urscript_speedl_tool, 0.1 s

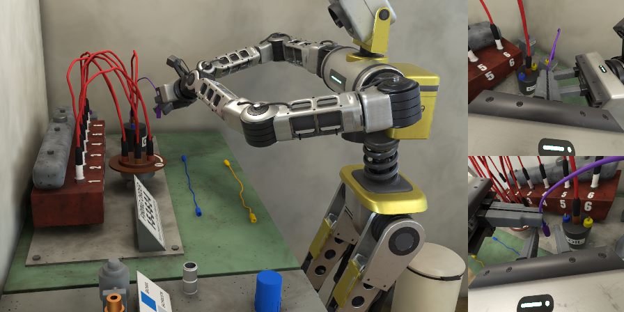R -196 442 1541, -58 42 -70, -73 11 67, 30. L -200 406 1529, -61 41 68, 74 0 67, 2. Base. Camera 608, 2 35 94, 100 -4 0

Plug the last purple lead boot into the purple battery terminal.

speedl(in_tool([-0.003, 0.000, 0.005, 0.00, 0.00, 0.00]), a=5) # right
rq_move(185) # right
speedl(in_tool([0.000, 0.000, 0.000, 0.00, 0.00, 0.00]), a=5) # left
rq_move(255) # left
set_base([0.000, 0.000, 0.00])
